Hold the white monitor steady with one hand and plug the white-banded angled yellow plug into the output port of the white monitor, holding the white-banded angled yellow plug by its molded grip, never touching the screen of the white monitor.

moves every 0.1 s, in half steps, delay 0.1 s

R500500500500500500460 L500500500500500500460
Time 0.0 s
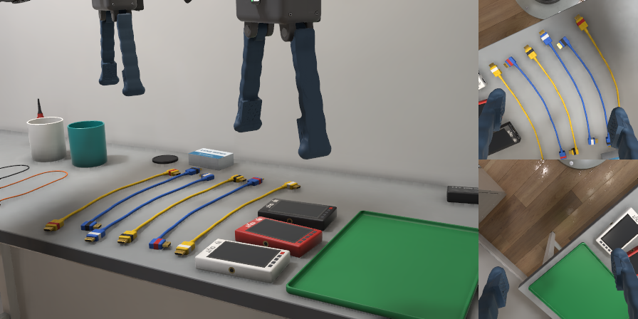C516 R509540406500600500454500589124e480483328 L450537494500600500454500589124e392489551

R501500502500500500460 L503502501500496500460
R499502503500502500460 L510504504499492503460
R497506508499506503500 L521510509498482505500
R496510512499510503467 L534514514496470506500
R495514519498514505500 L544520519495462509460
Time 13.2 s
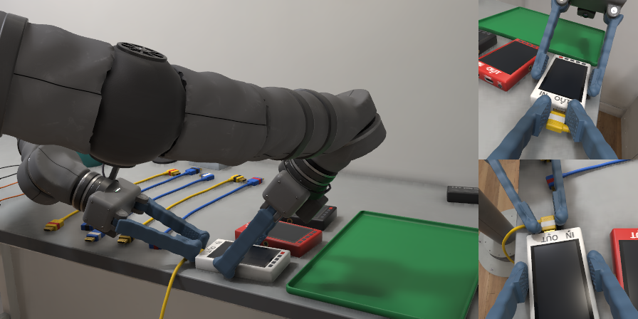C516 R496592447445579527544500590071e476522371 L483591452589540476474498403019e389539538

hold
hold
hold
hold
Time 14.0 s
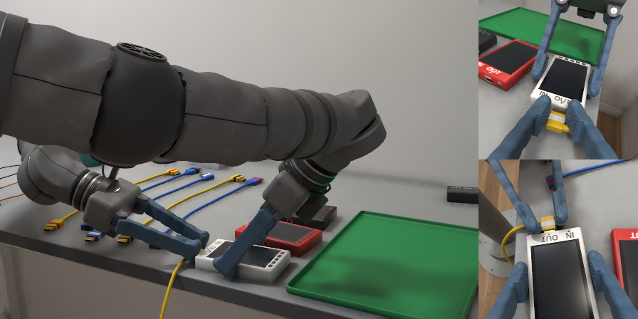C516 R496592447445579526543500590071e476522371 L483590452589539476474498403029e388539538

L501500497
L500494500500502500500
L496486500
R501500502 L488484503501510497500
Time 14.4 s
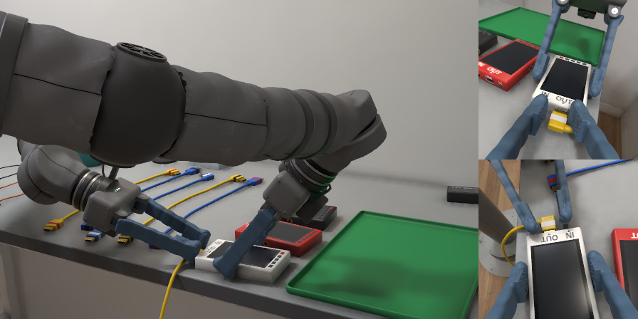C516 R496592447444579526543500590071e476522371 L483590452588540475474498404027e388538539

L481488508501520497500
L477496512500526496500
L475502512500528496500
L476512510501522497500
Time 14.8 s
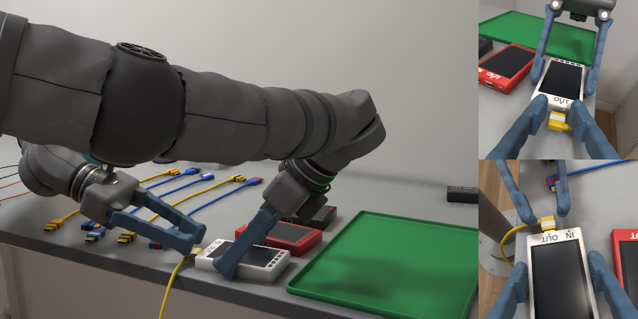C516 R496592447445579526543500590071e476522371 L480588453586538466464499407027e384533543

L483518507502516499500
L490518502
hold
L498506501
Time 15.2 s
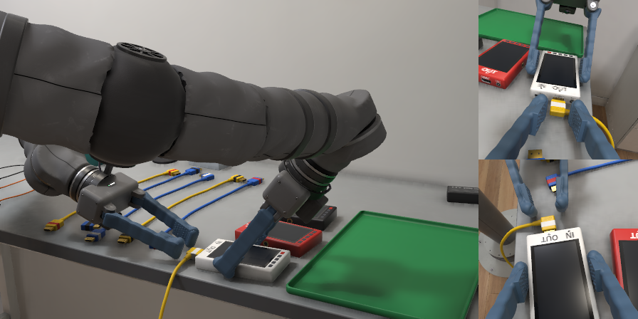C516 R496592447445579526543500590071e476522371 L478591454583538459456500410027e382532545

L498504501500500500473
hold
hold
hold
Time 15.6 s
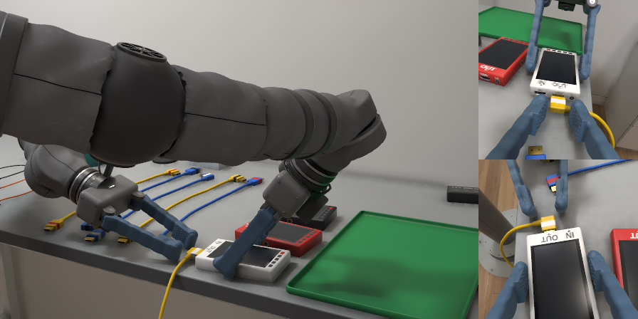C516 R496592447445579526543500590071e476522371 L477591454583538459456500410027e382532545

hold
hold
hold
L504500498
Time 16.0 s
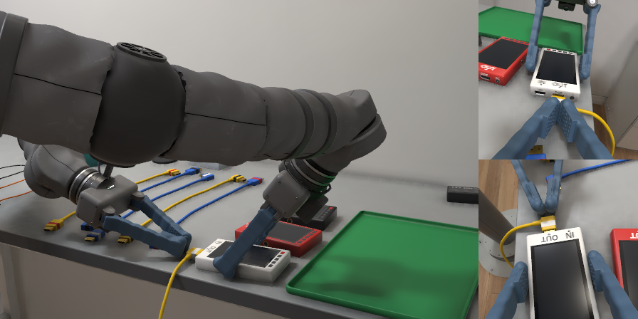C516 R496592447445579526543500590071e476522371 L477591454583538459456500410000e382532545

L509498496
R498500501 L513498495
R496500502 L513500495
R494500502 L511500495
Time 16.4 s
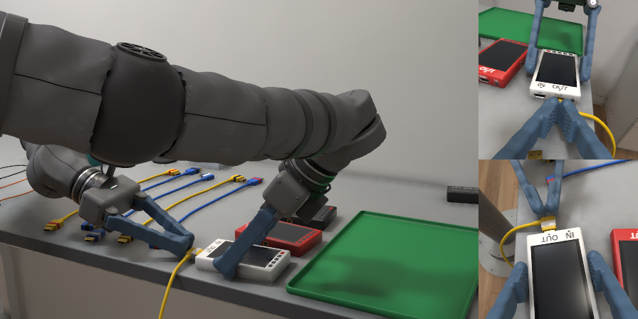C516 R496592447445579526543500590071e476521371 L479591454583538459456500410000e383532544

R491502504 L512500493
R488502507 L514500492
R486502508 L516500491
R485502510 L518498491
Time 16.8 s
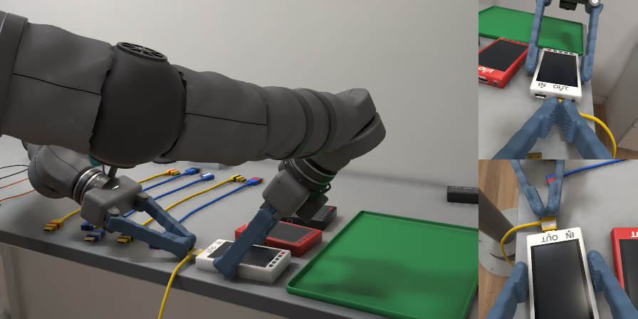C516 R496592447445580526544500590071e476521370 L479592454583538459456500410000e384532544

R483502511 L520498490
hold
hold
L515500494
